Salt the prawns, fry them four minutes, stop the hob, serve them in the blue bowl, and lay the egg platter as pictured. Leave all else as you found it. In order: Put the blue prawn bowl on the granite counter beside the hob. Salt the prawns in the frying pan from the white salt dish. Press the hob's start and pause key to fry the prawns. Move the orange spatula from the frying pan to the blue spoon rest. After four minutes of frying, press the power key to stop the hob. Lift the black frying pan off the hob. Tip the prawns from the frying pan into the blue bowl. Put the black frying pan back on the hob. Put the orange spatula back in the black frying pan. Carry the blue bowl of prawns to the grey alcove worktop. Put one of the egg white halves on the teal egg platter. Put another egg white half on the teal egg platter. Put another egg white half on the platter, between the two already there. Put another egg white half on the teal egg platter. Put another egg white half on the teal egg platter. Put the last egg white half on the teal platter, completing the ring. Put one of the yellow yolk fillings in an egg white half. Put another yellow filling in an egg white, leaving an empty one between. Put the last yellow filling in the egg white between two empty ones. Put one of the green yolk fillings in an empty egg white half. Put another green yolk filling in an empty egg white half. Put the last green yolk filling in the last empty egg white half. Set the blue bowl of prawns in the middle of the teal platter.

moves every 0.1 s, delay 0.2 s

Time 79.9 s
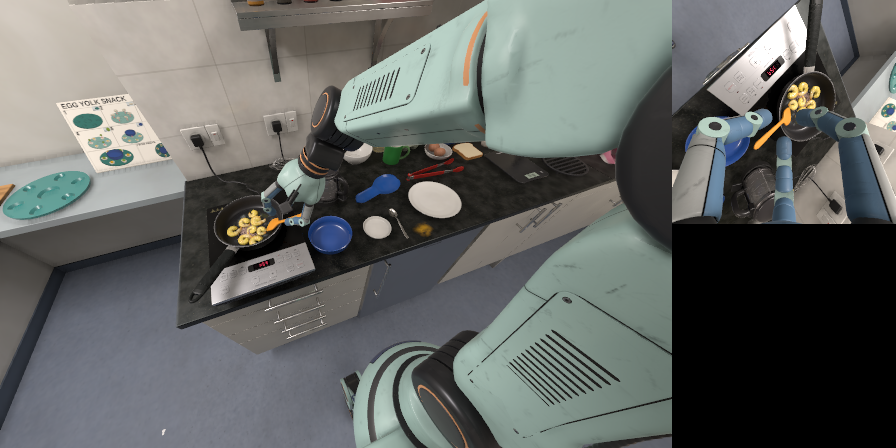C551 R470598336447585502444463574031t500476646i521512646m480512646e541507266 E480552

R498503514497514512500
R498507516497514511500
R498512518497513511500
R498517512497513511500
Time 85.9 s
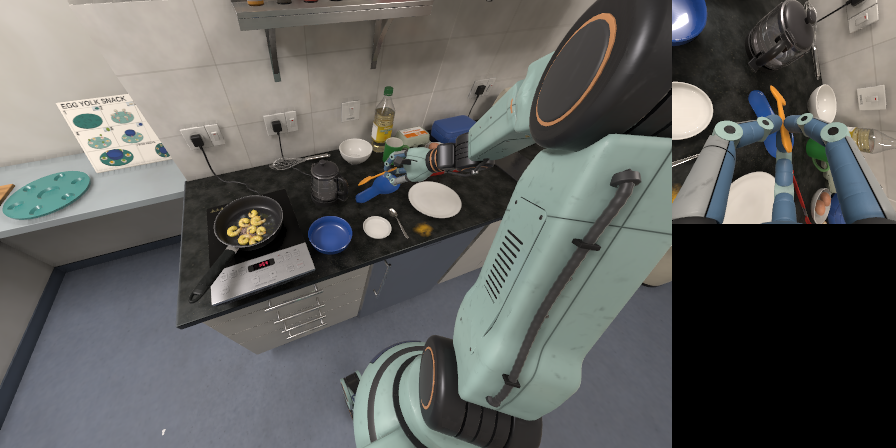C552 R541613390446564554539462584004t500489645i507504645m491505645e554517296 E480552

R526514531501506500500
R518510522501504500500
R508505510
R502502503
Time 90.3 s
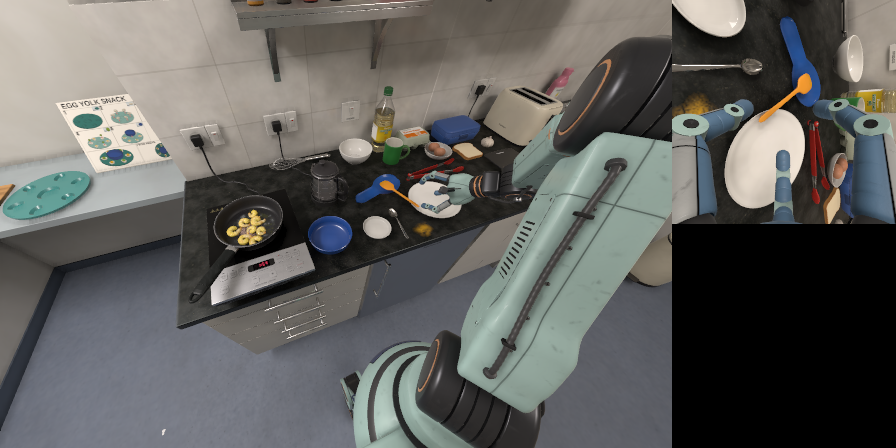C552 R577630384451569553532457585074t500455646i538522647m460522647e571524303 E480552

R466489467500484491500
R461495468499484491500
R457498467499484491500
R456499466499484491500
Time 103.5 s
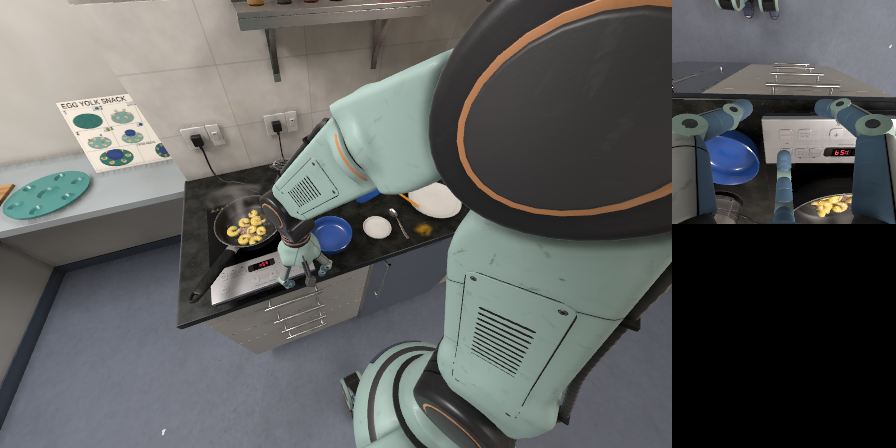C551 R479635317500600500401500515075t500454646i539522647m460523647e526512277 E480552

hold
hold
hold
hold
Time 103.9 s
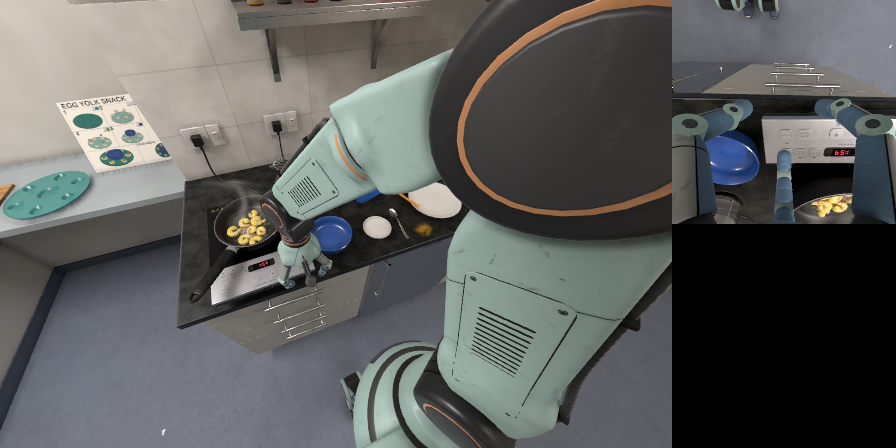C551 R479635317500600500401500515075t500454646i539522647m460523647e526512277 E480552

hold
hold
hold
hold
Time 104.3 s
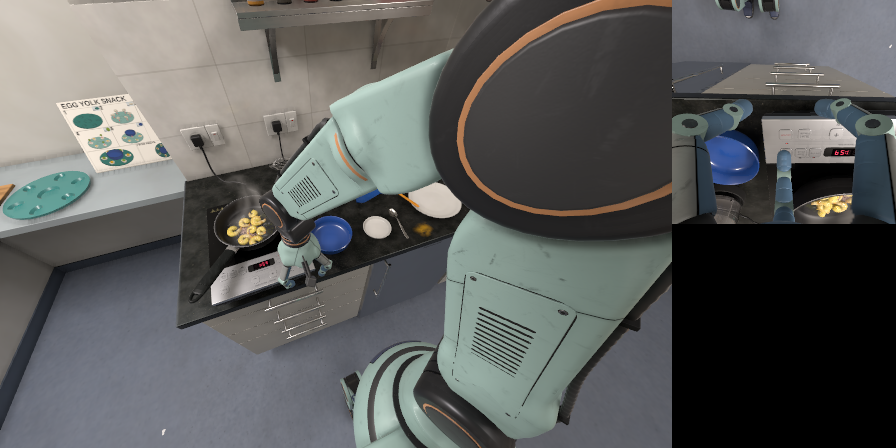C551 R479635317500600500401500515075t500454646i539522647m460523647e526512277 E480552

hold
hold
hold
hold
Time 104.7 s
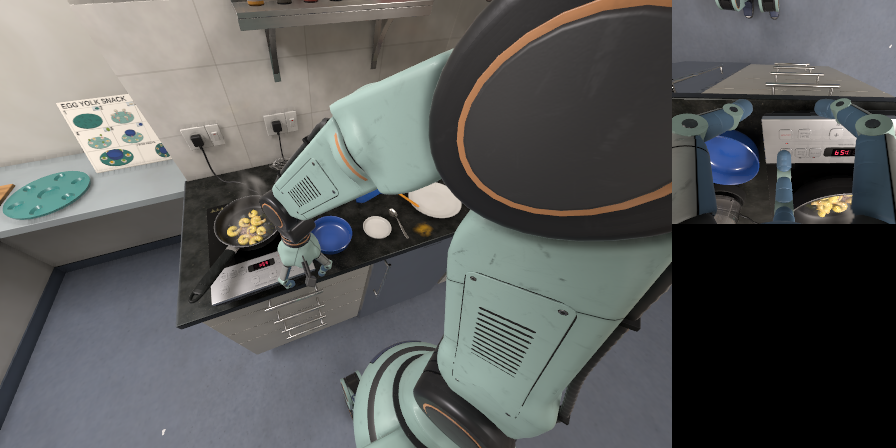C551 R479635317500600500401500515075t500454646i539522647m460523647e526512277 E480552

hold
hold
hold
hold
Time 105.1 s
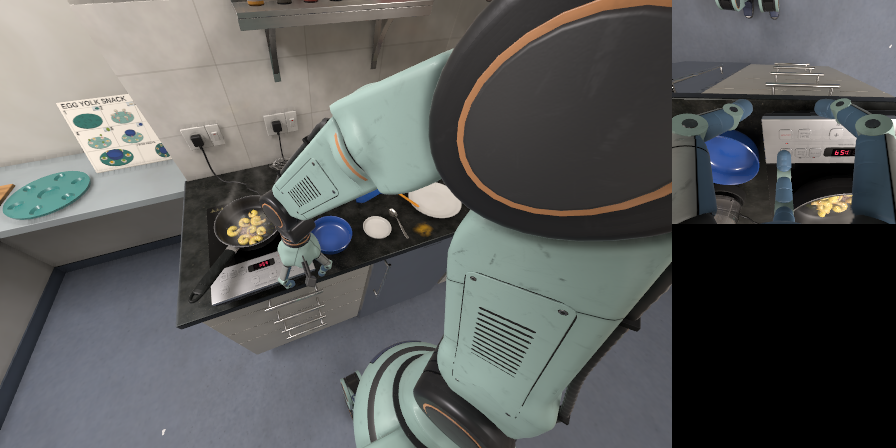C551 R479635317500600500401500515075t500454646i539522647m460523647e526512277 E480552

hold
hold
hold
hold
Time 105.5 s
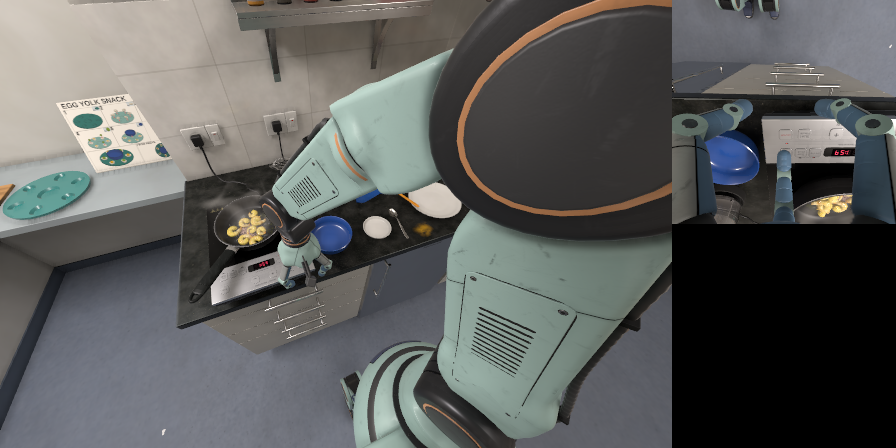C551 R479635317500600500401500515075t500454646i539522647m460523647e526512277 E480552

hold
hold
hold
hold
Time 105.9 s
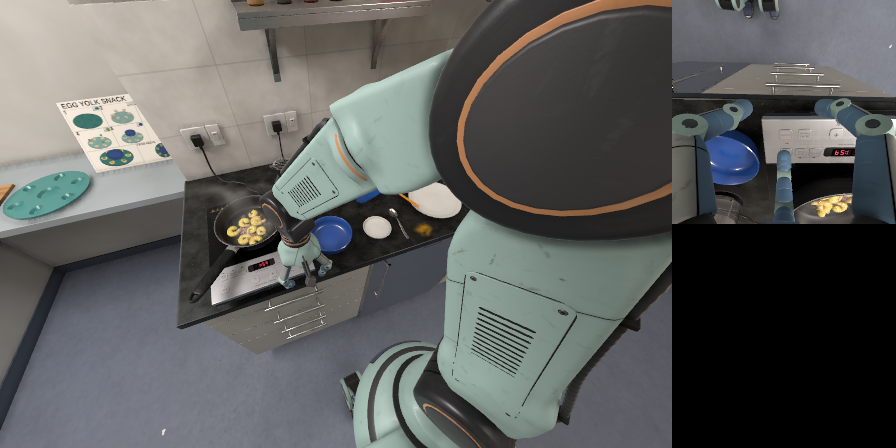C551 R479635317500600500401500515075t500454646i539522647m460523647e526512277 E480552

hold
hold
hold
hold
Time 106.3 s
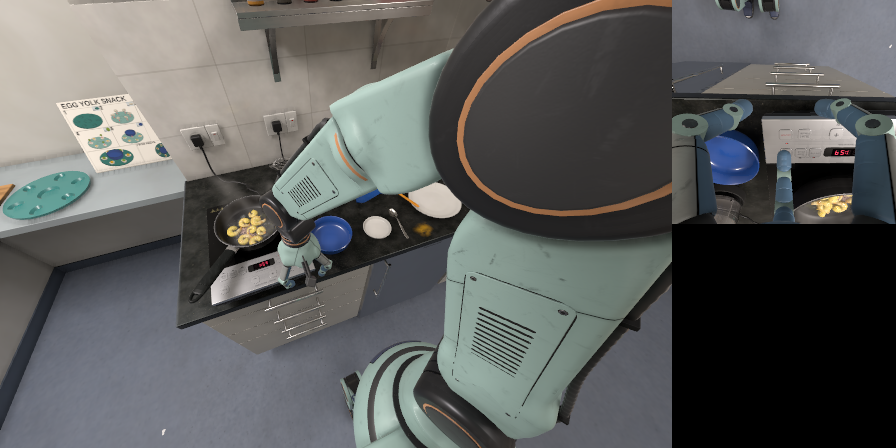C551 R479635317500600500401500515075t500454646i539522647m460523647e526512277 E480552

hold
hold
hold
hold
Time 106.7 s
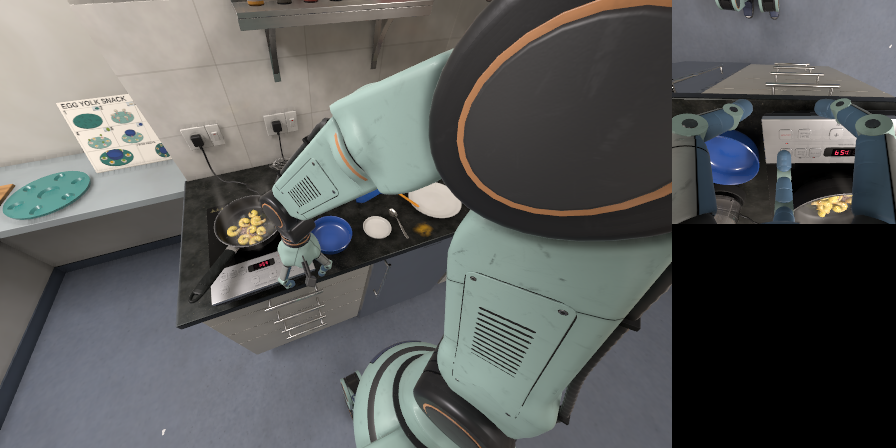C551 R479635317500600500401500515075t500454646i539522647m460523647e526512277 E480552

hold
hold
hold
hold
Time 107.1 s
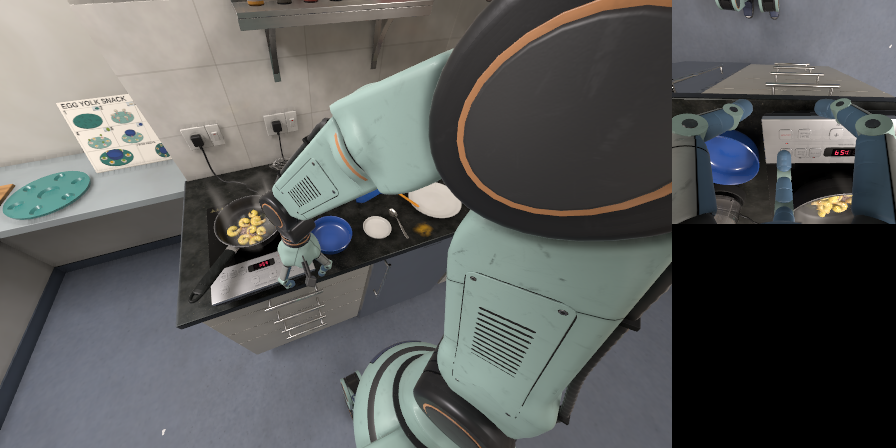C551 R479635317500600500401500515075t500454646i539522647m460523647e526512277 E480552

hold
hold
hold
hold
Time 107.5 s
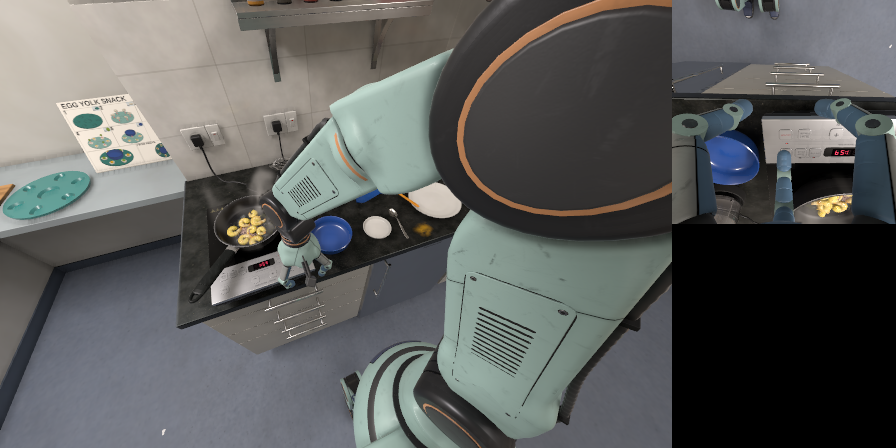C551 R479635317500600500401500515075t500454646i539522647m460523647e526512277 E480552

hold
hold
hold
hold
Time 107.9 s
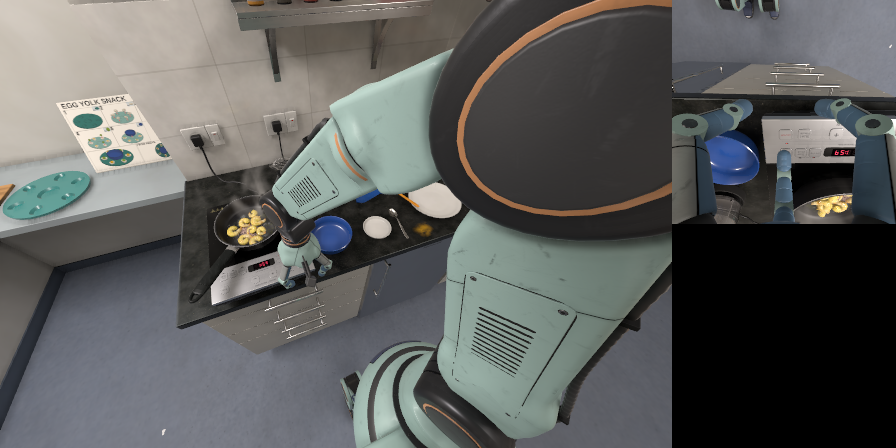C551 R479635317500600500401500515075t500454646i539522647m460523647e526512277 E480552

hold
hold
hold
hold
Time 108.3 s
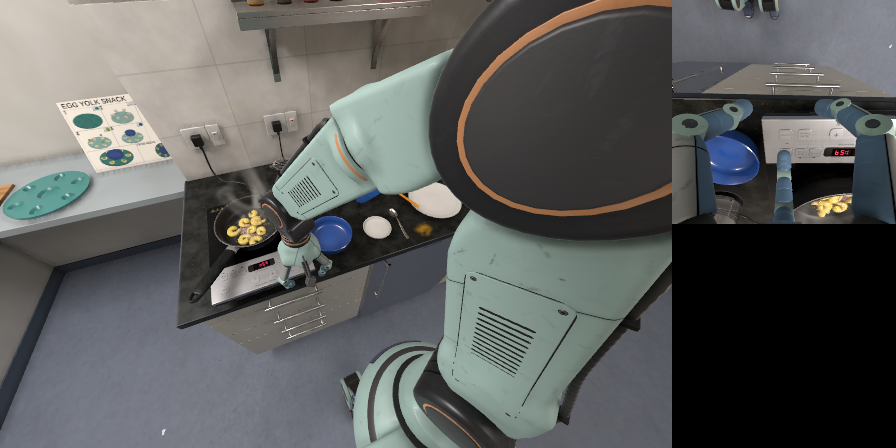C551 R479635317500600500401500515075t500454646i539522647m460523647e526512277 E480552

hold
hold
hold
hold
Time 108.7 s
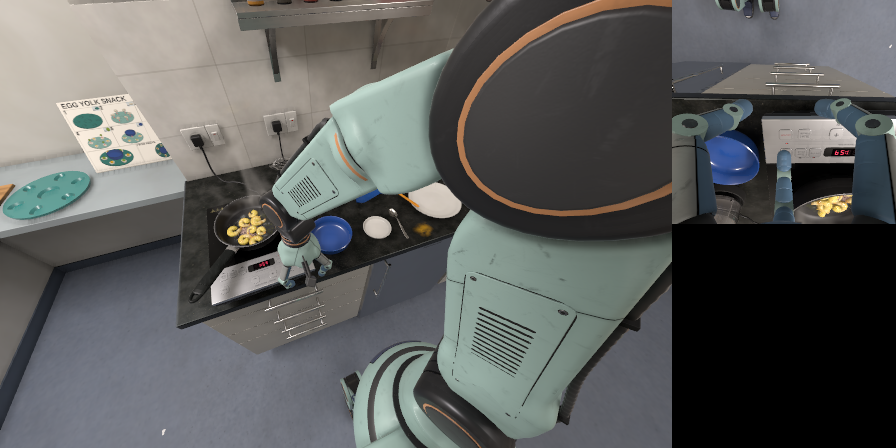C551 R479635317500600500401500515075t500454646i539522647m460523647e526512277 E480552

hold
hold
hold
hold
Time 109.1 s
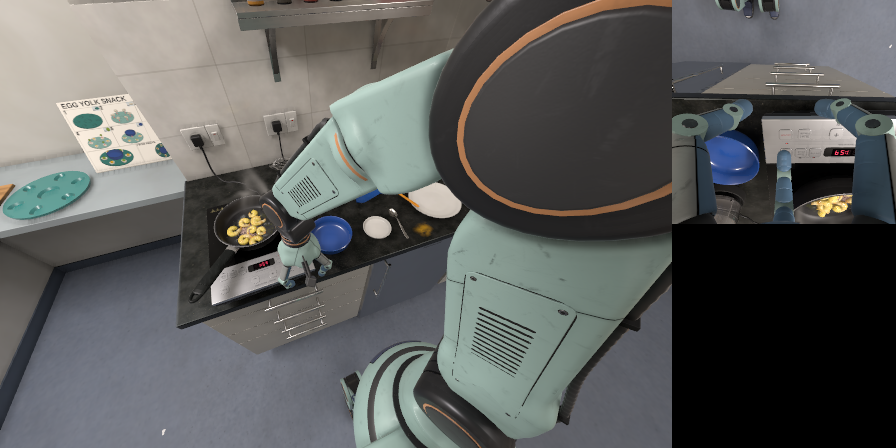C551 R479635317500600500401500515075t500454646i539522647m460523647e526512277 E480552

hold
hold
hold
hold
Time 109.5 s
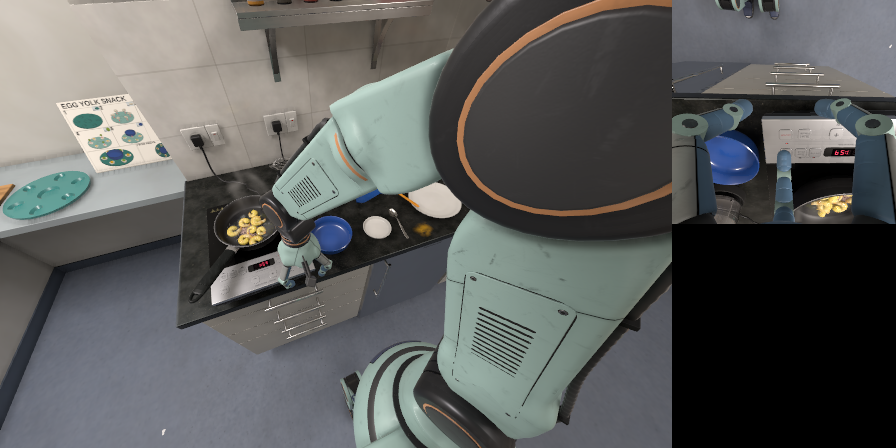C551 R479635317500600500401500515075t500454646i539522647m460523647e526512277 E480552

hold
hold
hold
hold
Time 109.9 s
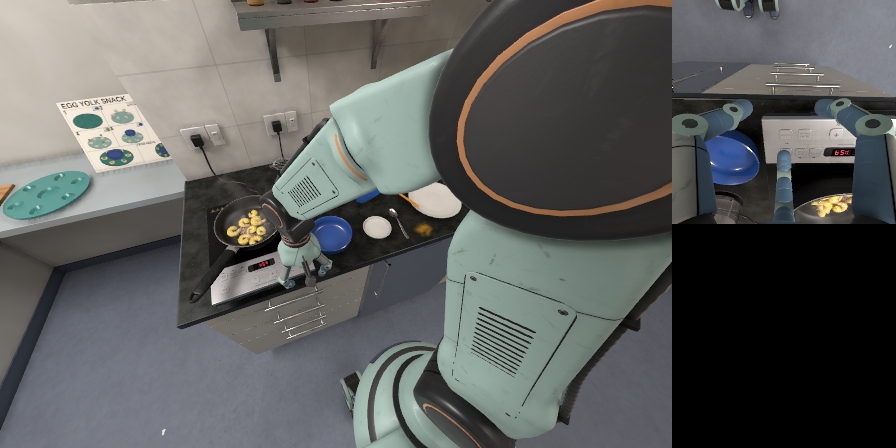C551 R479635317500600500401500515075t500454646i539522647m460523647e526512277 E480552

hold
hold
hold
hold
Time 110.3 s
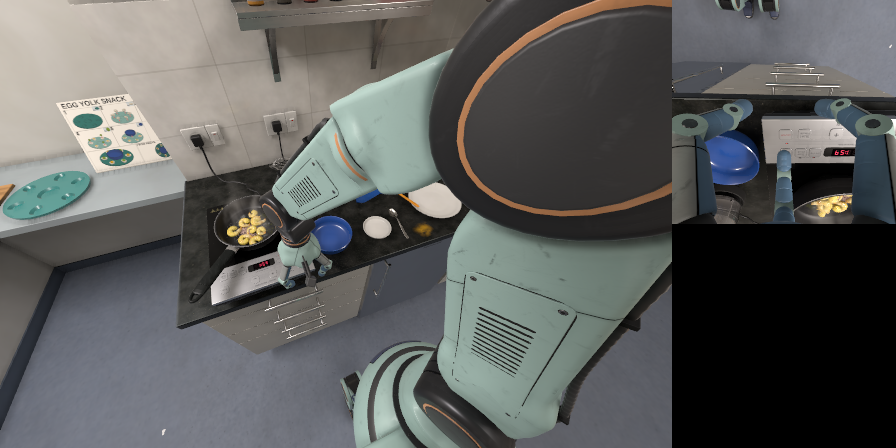C551 R479635317500600500401500515075t500454646i539522647m460523647e526512277 E480552

hold
hold
hold
hold
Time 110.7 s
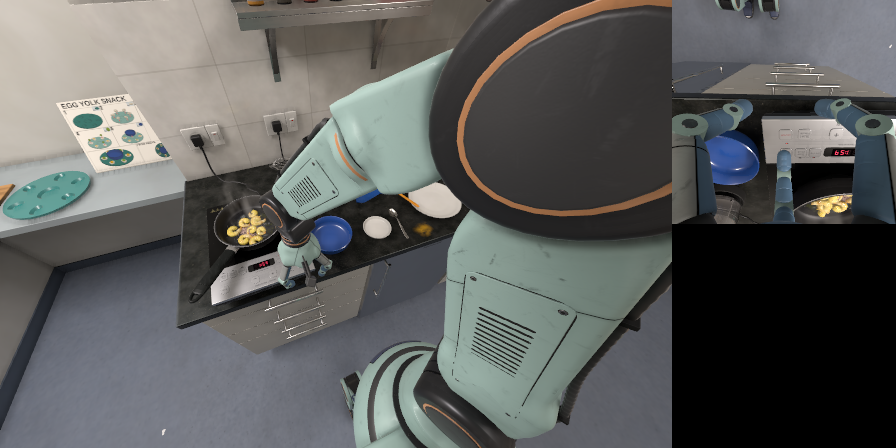C551 R479635317500600500401500515075t500454646i539522647m460523647e526512277 E480552

hold
hold
hold
hold
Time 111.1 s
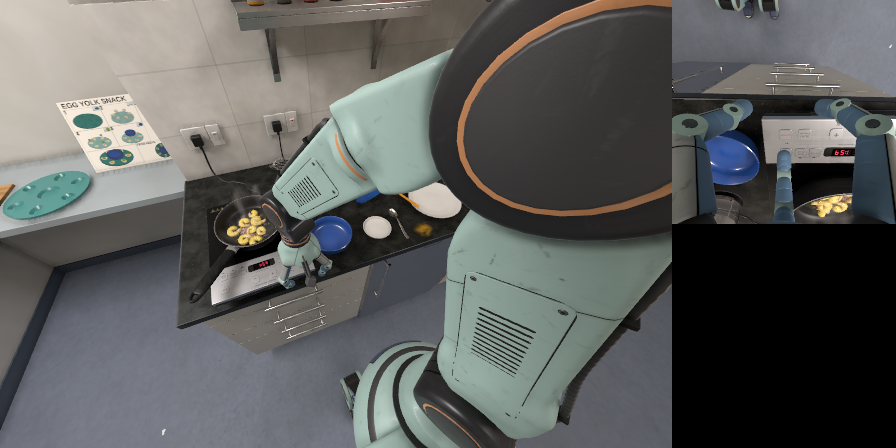C551 R479635317500600500401500515075t500454646i539522647m460523647e526512277 E480552

hold
hold
hold
hold
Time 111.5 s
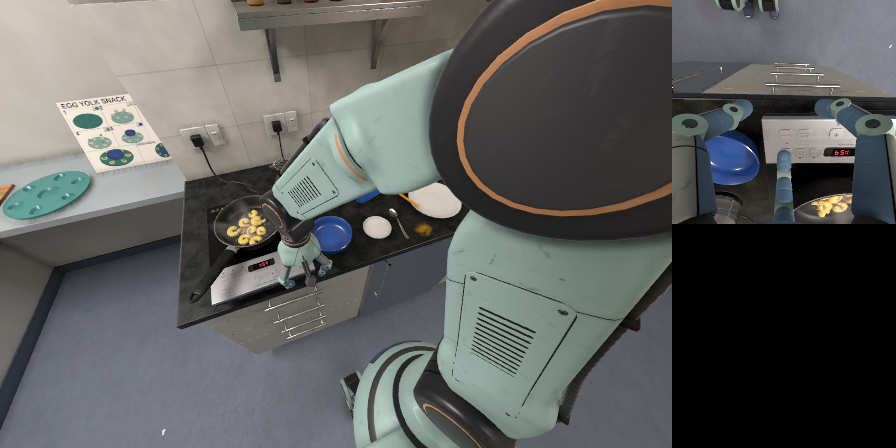C551 R479635317500600500401500515075t500454646i539522647m460523647e526512277 E480552

hold
hold
hold
hold
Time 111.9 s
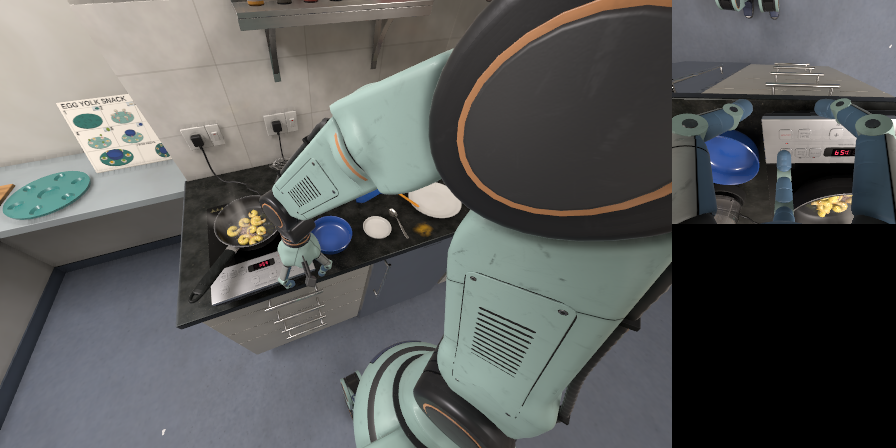C551 R479635317500600500401500515075t500454646i539522647m460523647e526512277 E480552

hold
hold
hold
hold
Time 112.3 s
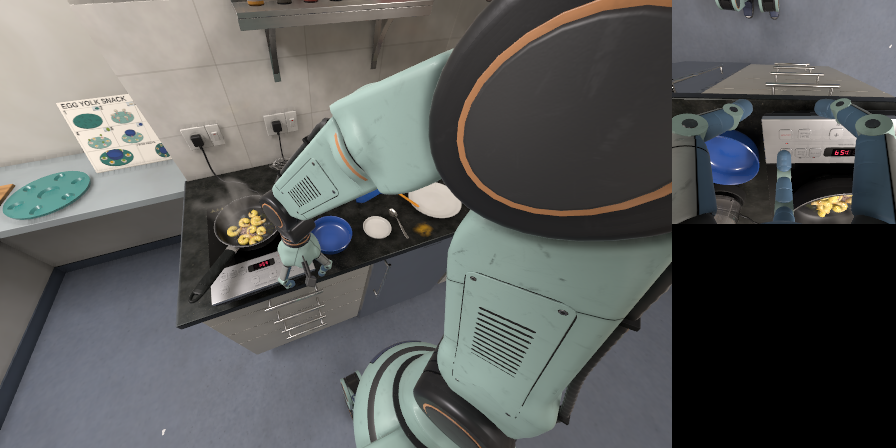C551 R479635317500600500401500515075t500454646i539522647m460523647e526512277 E480552

hold
hold
hold
hold
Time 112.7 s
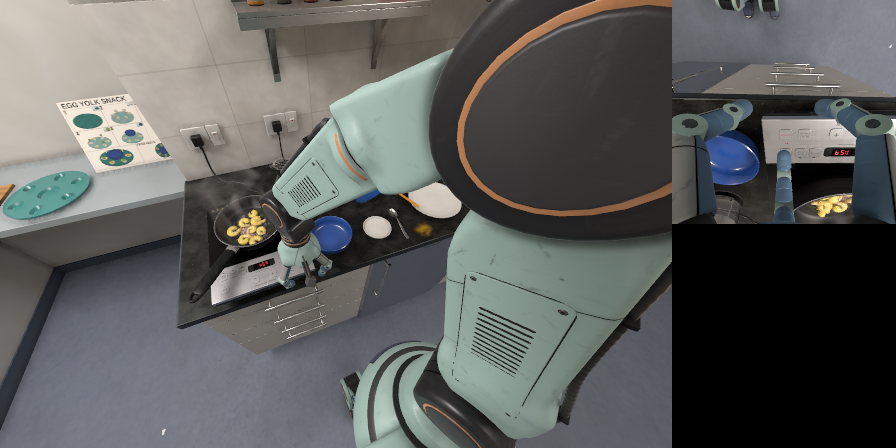C551 R479635317500600500401500515075t500454646i539522647m460523647e526512277 E480552

hold
hold
hold
hold
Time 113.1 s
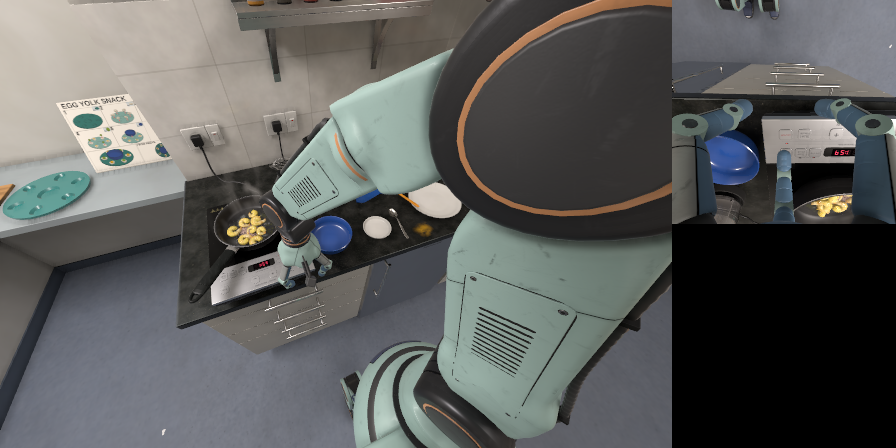C551 R479635317500600500401500515075t500454646i539522647m460523647e526512277 E480552

hold
hold
hold
hold
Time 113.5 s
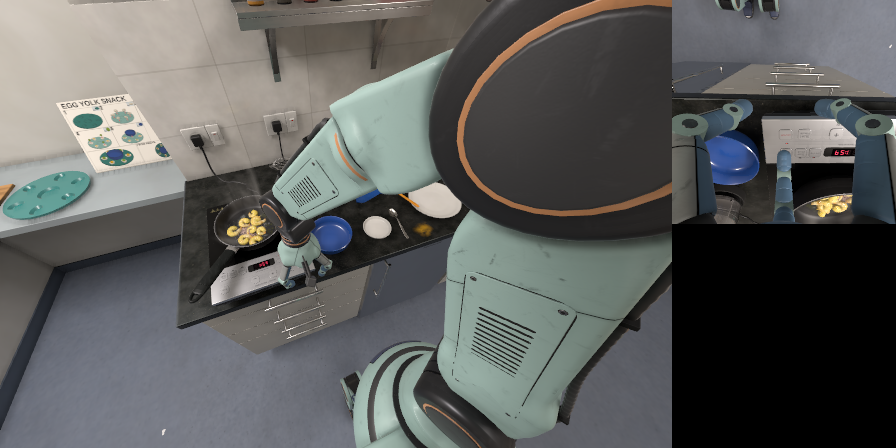C551 R479635317500600500401500515075t500454646i539522647m460523647e526512277 E480552

hold
hold
hold
hold
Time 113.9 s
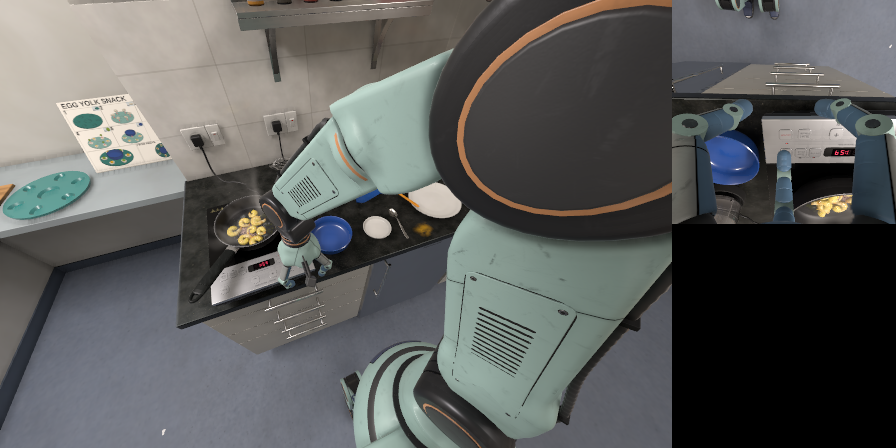C551 R479635317500600500401500515075t500454646i539522647m460523647e526512277 E480552

hold
hold
hold
hold
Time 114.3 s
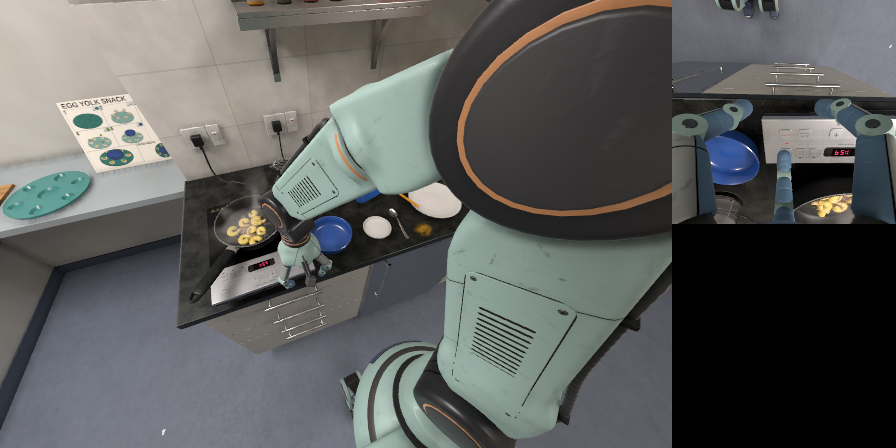C551 R479635317500600500401500515075t500454646i539522647m460523647e526512277 E480552

hold
hold
hold
hold
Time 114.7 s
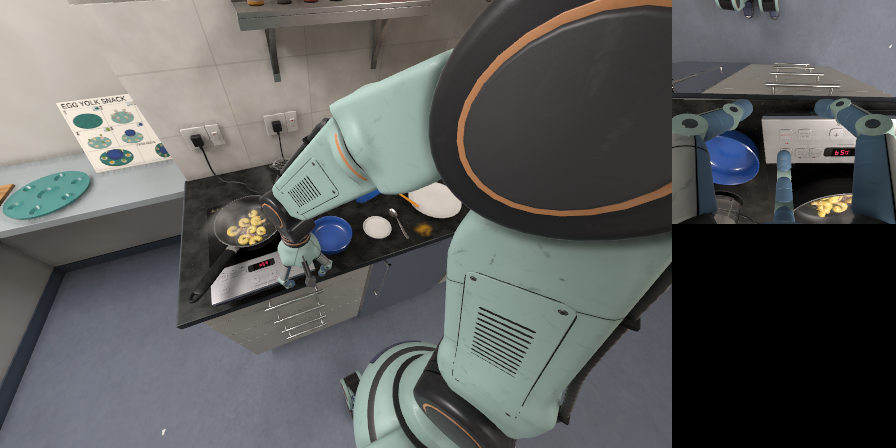C551 R479635317500600500401500515075t500454646i539522647m460523647e526512277 E480552

hold
hold
hold
hold
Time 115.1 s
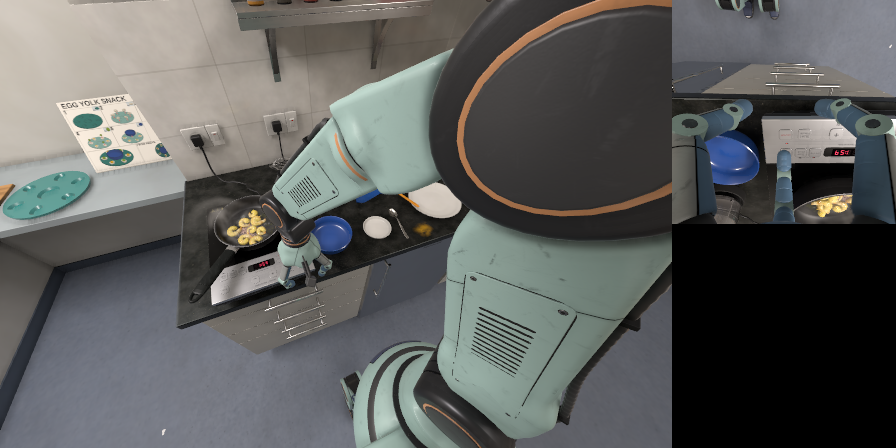C551 R479635317500600500401500515075t500454646i539522647m460523647e526512277 E480552

hold
hold
hold
hold
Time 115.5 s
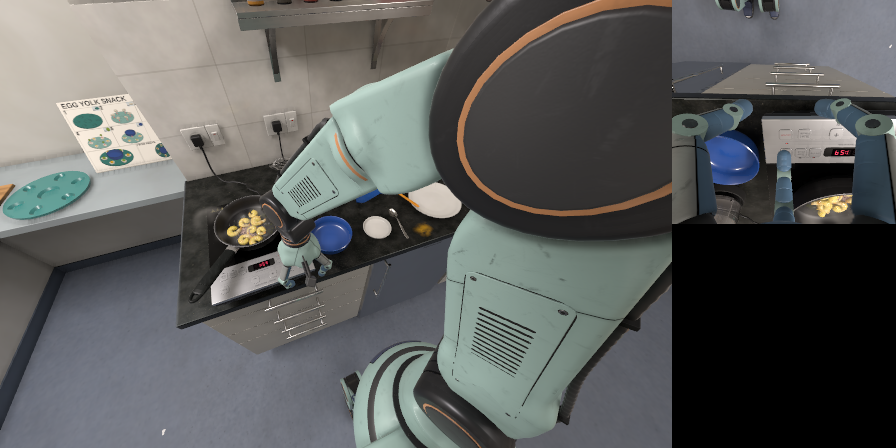C551 R479635317500600500401500515075t500454646i539522647m460523647e526512277 E480552

hold
hold
hold
hold
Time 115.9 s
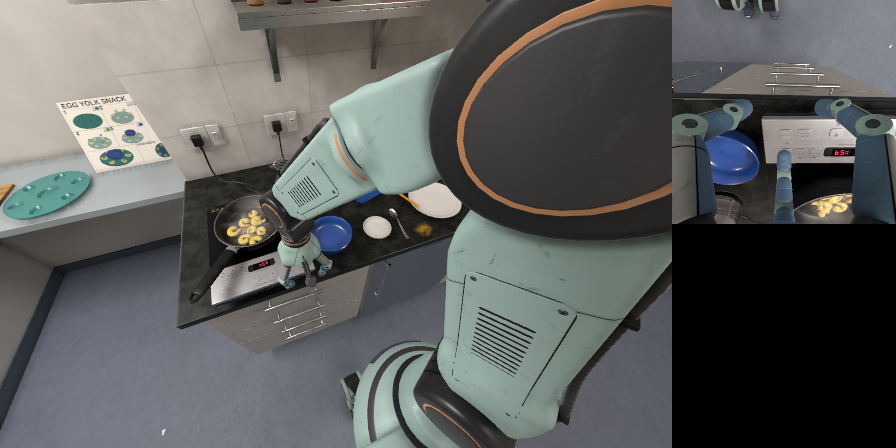C551 R479635317500600500401500515075t500454646i539522647m460523647e526512277 E480552

hold
hold
hold
hold
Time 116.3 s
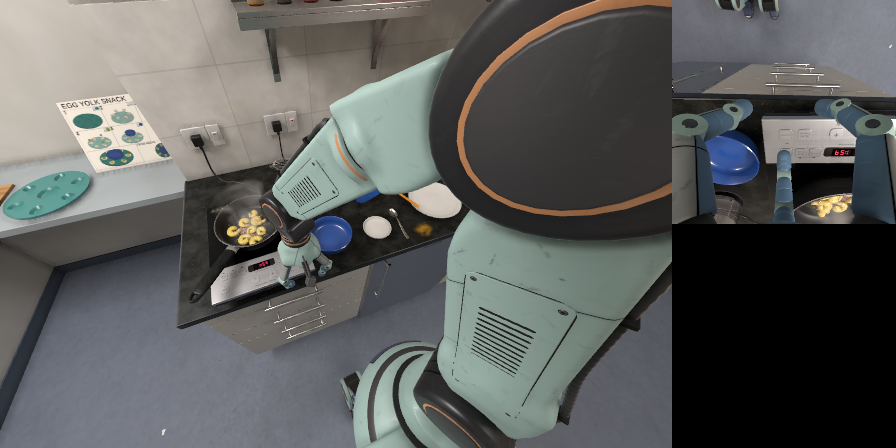C551 R479635317500600500401500515075t500454646i539522647m460523647e526512277 E480552

hold
hold
hold
hold
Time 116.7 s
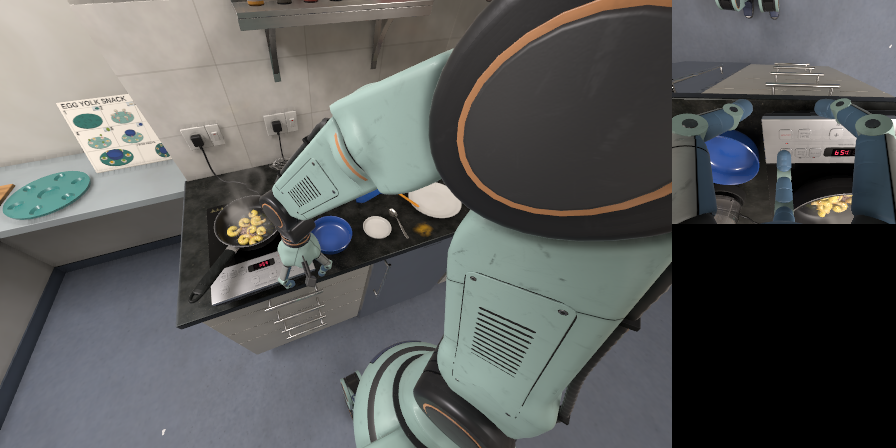C551 R479635317500600500401500515075t500454646i539522647m460523647e526512277 E480552

hold
hold
hold
hold
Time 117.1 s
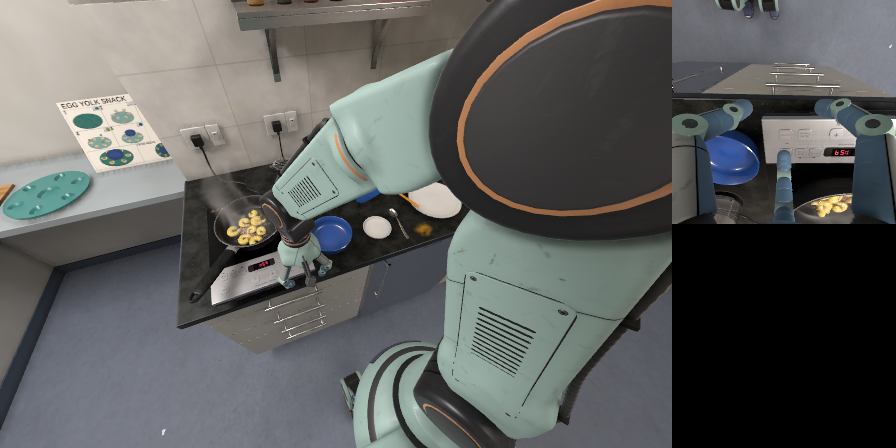C551 R479635317500600500401500515075t500454646i539522647m460523647e526512277 E480552

hold
hold
hold
hold
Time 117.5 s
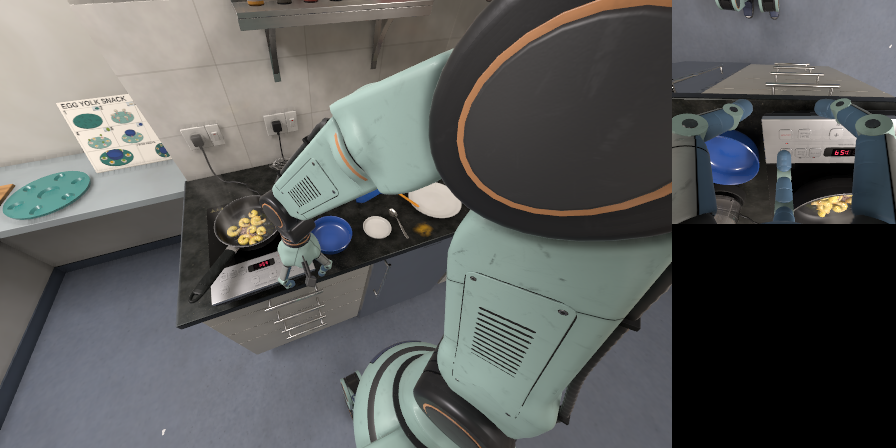C551 R479635317500600500401500515075t500454646i539522647m460523647e526512277 E480552

hold
hold
hold
hold
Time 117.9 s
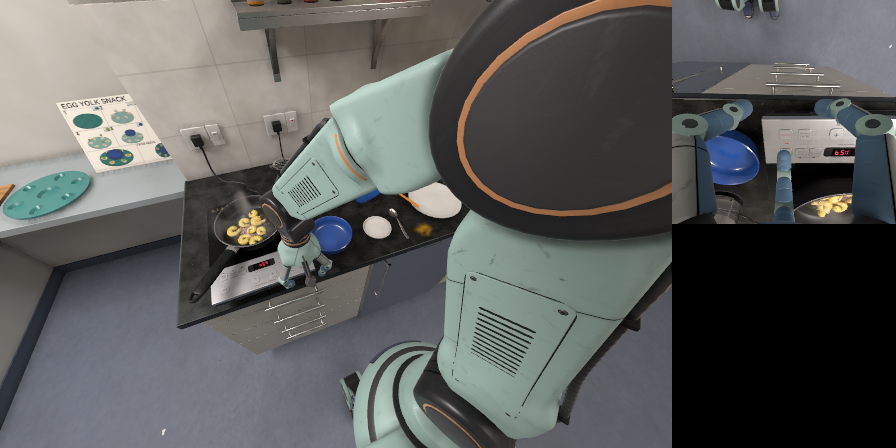C551 R479635317500600500401500515075t500454646i539522647m460523647e526512277 E480552

hold
hold
hold
hold
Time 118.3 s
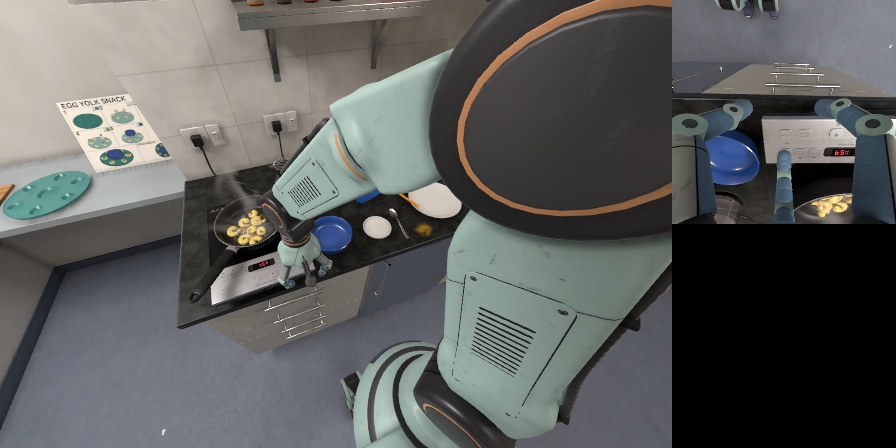C551 R479635317500600500401500515075t500454646i539522647m460523647e526512277 E480552

hold
hold
hold
hold
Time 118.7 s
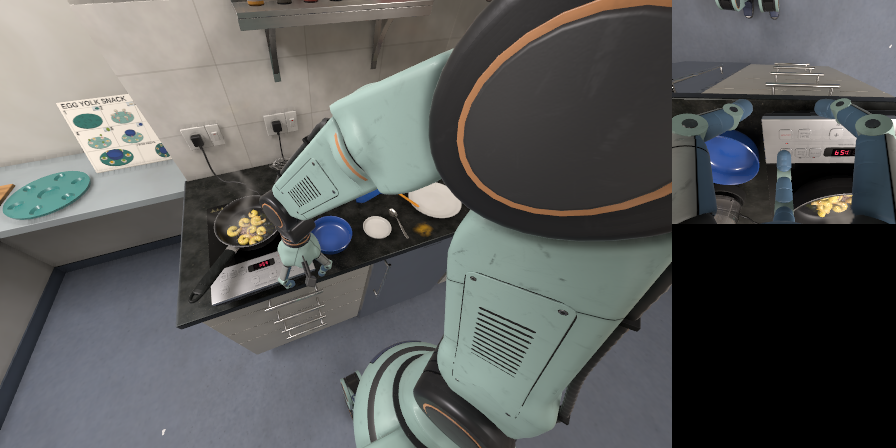C551 R479635317500600500401500515075t500454646i539522647m460523647e526512277 E480552

hold
hold
hold
hold
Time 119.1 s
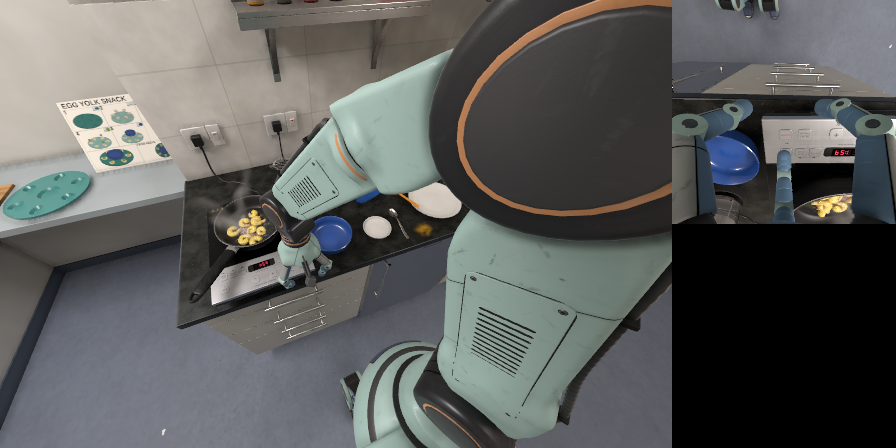C551 R479635317500600500401500515075t500454646i539522647m460523647e526512277 E480552

hold
hold
hold
hold
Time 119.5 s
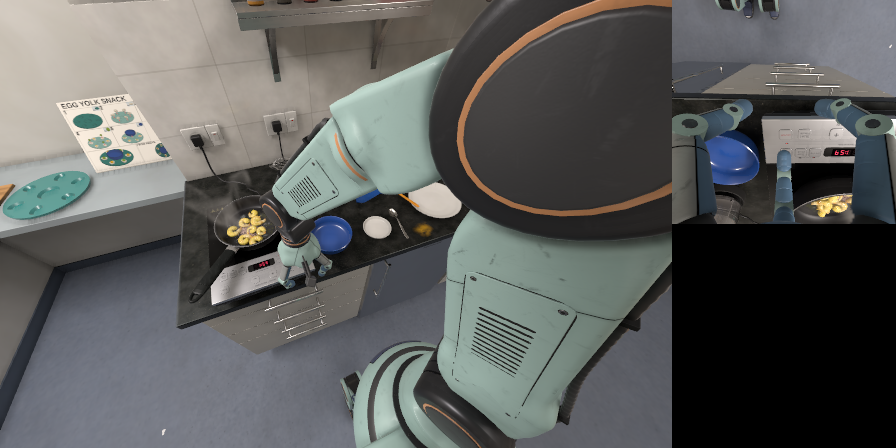C551 R479635317500600500401500515075t500454646i539522647m460523647e526512277 E480552

hold
hold
hold
hold
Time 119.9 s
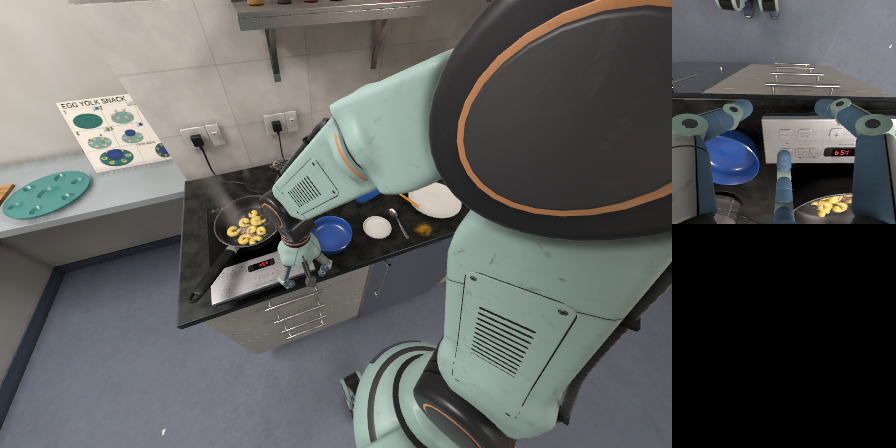C551 R479635317500600500401500515075t500454646i539522647m460523647e526512277 E480552

hold
hold
hold
hold
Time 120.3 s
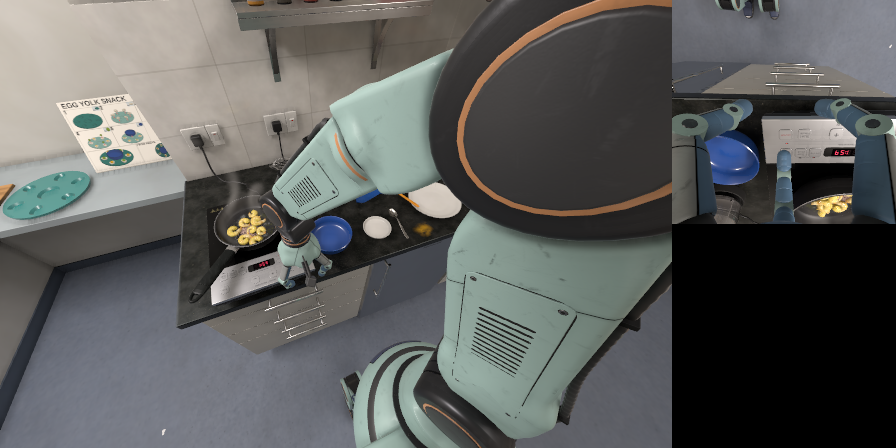C551 R479635317500600500401500515075t500454646i539522647m460523647e526512277 E480552

hold
hold
hold
hold
